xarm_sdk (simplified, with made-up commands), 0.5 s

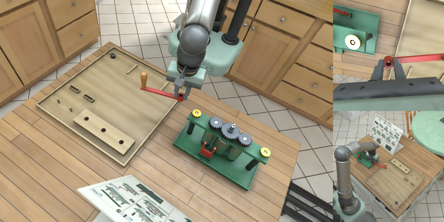R 455 160 141, 0 1 -100, 29 -96 -1, 23. Base. Camera 924 331 718, -54 -25 -81, -54 84 10
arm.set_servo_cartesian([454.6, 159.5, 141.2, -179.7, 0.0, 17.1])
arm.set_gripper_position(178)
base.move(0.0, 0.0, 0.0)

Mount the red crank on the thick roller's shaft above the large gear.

arm.set_servo_cartesian([469.9, 246.0, 226.7, -180.0, -0.2, 34.5])
arm.set_gripper_position(0)
